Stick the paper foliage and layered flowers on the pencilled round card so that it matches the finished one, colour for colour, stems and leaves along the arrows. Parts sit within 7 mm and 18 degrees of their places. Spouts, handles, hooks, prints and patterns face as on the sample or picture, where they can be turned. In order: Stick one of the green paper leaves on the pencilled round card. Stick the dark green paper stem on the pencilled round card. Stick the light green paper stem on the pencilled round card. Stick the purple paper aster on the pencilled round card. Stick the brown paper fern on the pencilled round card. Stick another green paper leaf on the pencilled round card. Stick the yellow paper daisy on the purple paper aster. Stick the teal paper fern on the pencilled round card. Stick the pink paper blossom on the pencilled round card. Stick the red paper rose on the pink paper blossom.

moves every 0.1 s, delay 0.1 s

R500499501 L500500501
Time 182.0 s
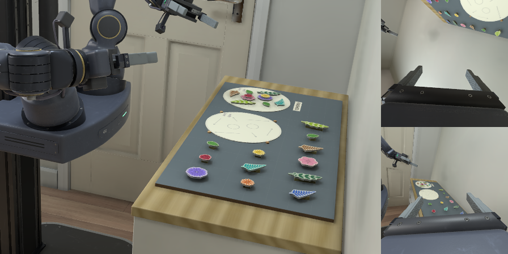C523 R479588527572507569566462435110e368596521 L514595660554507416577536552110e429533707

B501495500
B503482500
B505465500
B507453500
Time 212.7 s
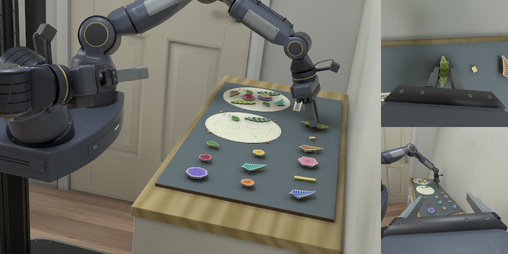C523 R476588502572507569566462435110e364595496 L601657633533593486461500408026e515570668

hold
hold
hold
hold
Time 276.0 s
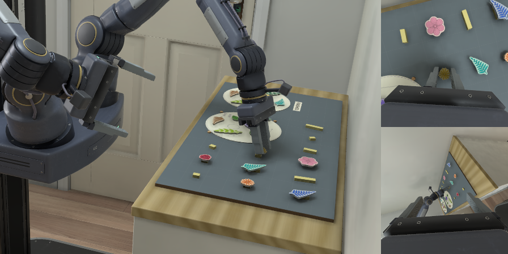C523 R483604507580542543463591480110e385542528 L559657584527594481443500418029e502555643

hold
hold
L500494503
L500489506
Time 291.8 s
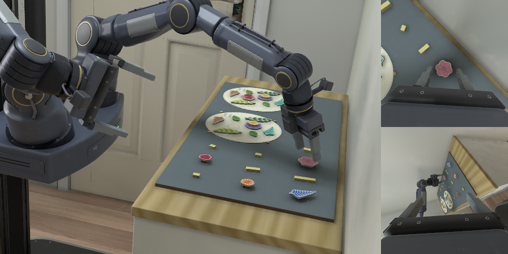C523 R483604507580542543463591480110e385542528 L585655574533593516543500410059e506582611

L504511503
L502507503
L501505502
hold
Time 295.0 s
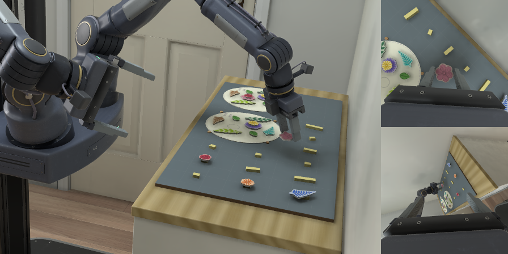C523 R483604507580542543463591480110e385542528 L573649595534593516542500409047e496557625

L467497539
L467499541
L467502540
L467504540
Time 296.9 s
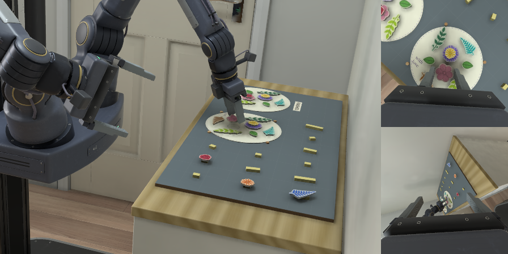C523 R483604507580542543463591480110e385542528 L544658628533593515542500409047e482541639

L499509501
L499505501
L499503501
L499502501
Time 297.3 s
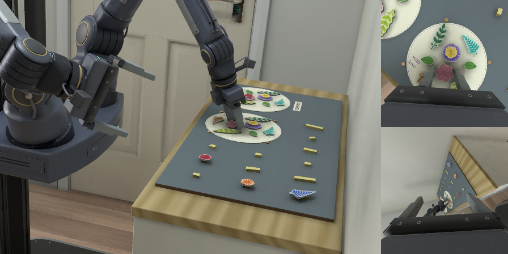C523 R483604507580542543463591480110e385542528 L544661628533593515542500409048e483542637

L499502501500500500505
L499501501
L499500501
hold
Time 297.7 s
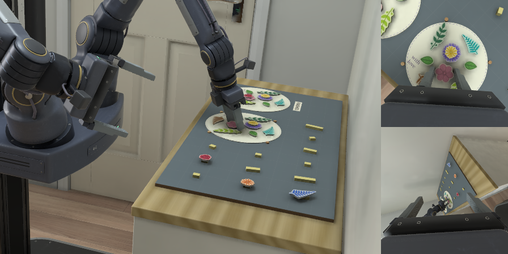C523 R483604507580542543463591480110e385542528 L544661628533593515542500409053e483543637

hold
hold
L499497501
L499495501
L499492501
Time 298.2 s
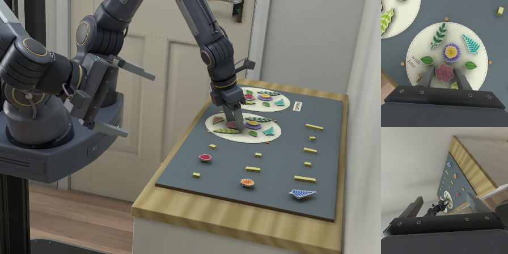C523 R483604507580542543463591480110e385542528 L544661628533593515542500409053e483542638

L499491500500500499486
L499487499500503500500
L498483496500506500500
L495482487499511500500
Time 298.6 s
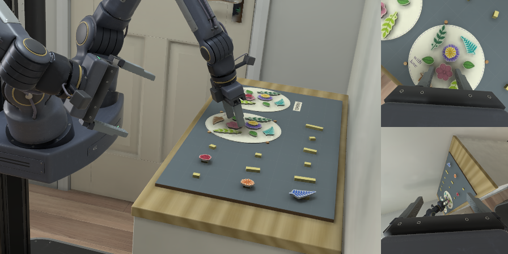C523 R483604507580542543463591480110e385542528 L544655627534593514538500407053e480540641

L490484477499516501500
L485487465500519501500
L483489459500518501500
L481492455500518501500
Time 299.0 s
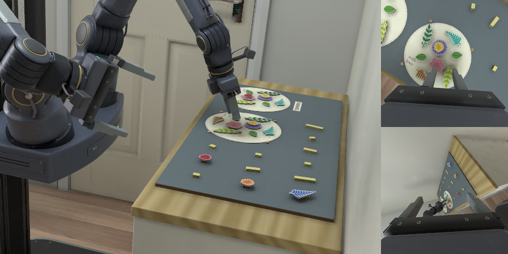C523 R483604507580542543463591480110e385542528 L539650615535593506515500401039e476537644

L481494455499519501500
L480498456500519501500
L480499455500519501500
L480501455500519502500e506506489
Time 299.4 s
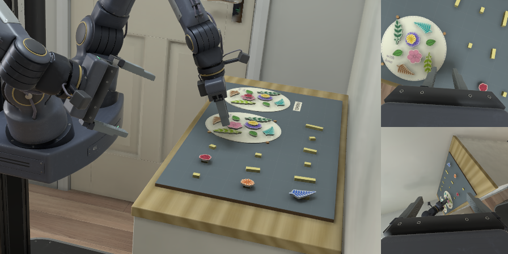C523 R483604507580542543463591480110e385542528 L532649598534594497492500400039e476538640

L481503456500518502500e508507488
L481505457500518501500e508508485
L481506460500518501500
L484508466500518501500
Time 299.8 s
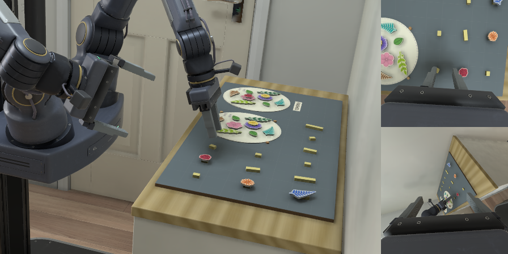C523 R483604507580542543463591480110e385542528 L524651578530595489463501407039e479541634

L488508475500517501500
L493506485499512501500
L496503493499507500500
hold
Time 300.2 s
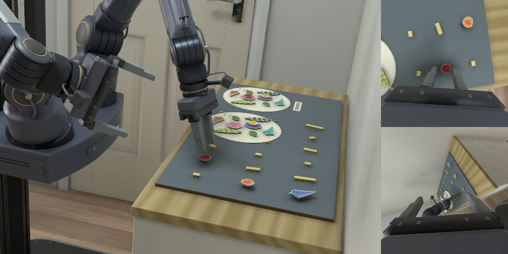C523 R483604507580542543463591480110e385542528 L521653570527595484448500415039e482544631

L499501501500501500500
hold
hold
hold
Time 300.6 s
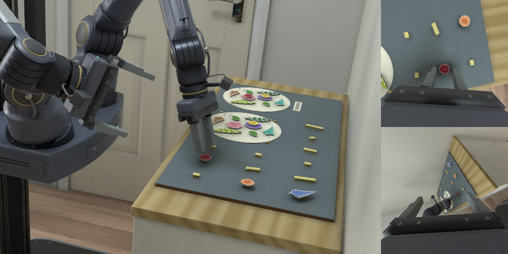C523 R483604507580542543463591480110e385542528 L521654570526595483447500415039e482544631

L500506500
L502512499
L503514499
L503510499
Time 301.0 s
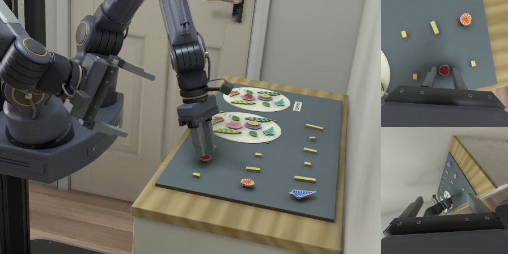C523 R483604507580542543463591480110e385542528 L522658569526595484447500415039e483546629

L502508500
L501505500
hold
hold
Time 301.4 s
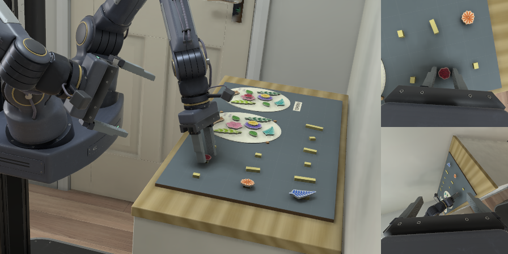C523 R483604507580542543463591480110e385542528 L522660569526595483447500415039e484547627

L500499501500500500489
hold
hold
hold
hold
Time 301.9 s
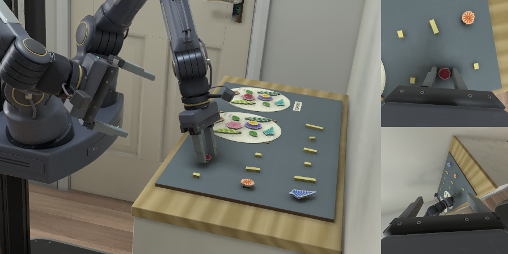C523 R483604507580542543463591480110e385542528 L522660569526595484447500415033e484547627

hold
hold
L500500503
L502500505
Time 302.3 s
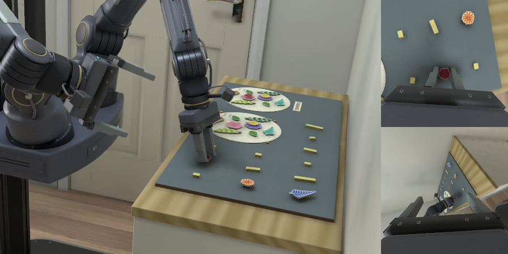C523 R483604507580542543463591480110e385542528 L522660569526595483447500415030e484547627

L503499507
L504497509
L502493506
L502490504
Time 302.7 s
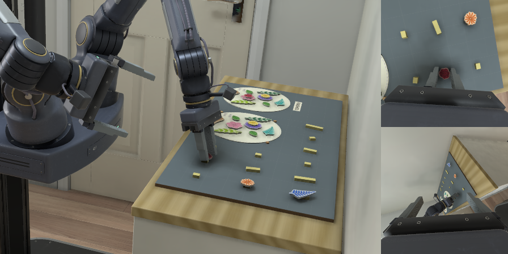C523 R483604507580542543463591480110e385542528 L524659571526595484447500415028e485546629

L501492503
L500496502
hold
hold
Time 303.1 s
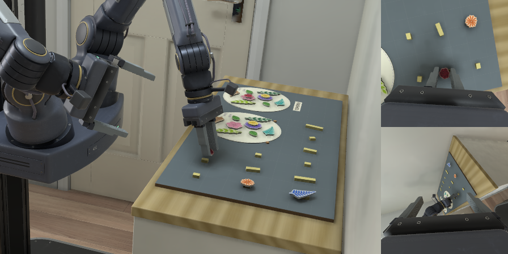C523 R483604507580542543463591480110e385542528 L524657572526595484447500415028e484545631

L500493503
L501488506
L505485516
L510487527
L515489540
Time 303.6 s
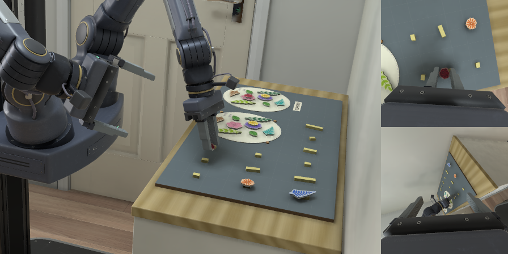C523 R483604507580542543463591480110e385542528 L526653576526595484447500415028e484543638

L517491548500501500500
L518494552
L519496553
L519499552
